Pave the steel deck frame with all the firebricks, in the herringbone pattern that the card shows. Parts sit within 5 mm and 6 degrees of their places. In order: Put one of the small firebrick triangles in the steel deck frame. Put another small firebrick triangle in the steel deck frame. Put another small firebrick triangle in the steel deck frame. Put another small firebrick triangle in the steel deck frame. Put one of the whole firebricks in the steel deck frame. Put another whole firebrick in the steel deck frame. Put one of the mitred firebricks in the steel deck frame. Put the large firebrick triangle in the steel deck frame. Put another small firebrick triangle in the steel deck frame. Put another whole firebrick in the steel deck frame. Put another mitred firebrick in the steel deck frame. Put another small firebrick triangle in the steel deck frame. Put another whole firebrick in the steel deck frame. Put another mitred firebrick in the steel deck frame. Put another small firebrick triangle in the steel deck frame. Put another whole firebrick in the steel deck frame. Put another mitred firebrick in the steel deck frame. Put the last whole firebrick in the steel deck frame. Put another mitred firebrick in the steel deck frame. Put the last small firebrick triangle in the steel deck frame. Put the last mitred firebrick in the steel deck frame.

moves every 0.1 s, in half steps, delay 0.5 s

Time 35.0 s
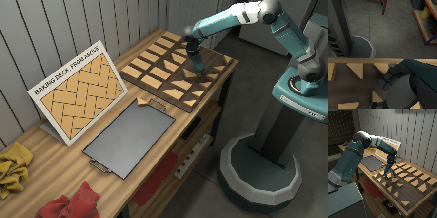C549 R556757542509586550536544418038t515520625i521573625m504573625e610656513

R523500510489498493500
hold
hold
hold
R510510505500502500500
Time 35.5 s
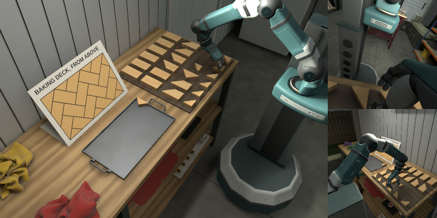C549 R580757554521595524557508418038t515520625i521573625m504573625e614657525

R519518512500504500500
R525528516500506500500
R523534514500506500500
R515536507500504500500
R506534502
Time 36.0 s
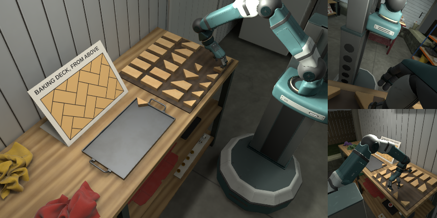C549 R583757555523595520558503418038t515520625i521573625m504573625e614658527

R500532500
R498528500
R500516500
hold
hold
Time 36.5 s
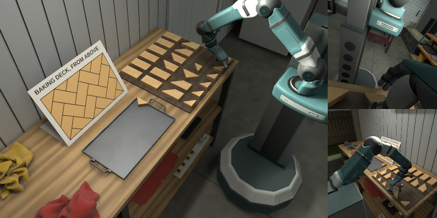C549 R589765558524595518554502416038t515520625i521573625m504573625e615661530

hold
Rt500506500i500496500m500496500
hold
Ri500496500m500496500
Rt500505500i500496500m500496500
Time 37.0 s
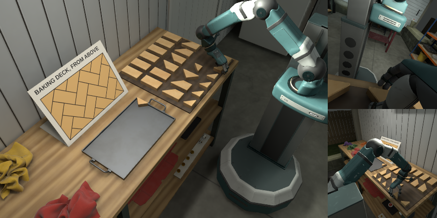C549 R589771558524595518554502416038t515520625i521573625m504573625e613663532

Rt500505500i500496500m500496500
Rt500500499i500496500m500501500
Rt500499499i500496500
Ri500496500
Ri500496500
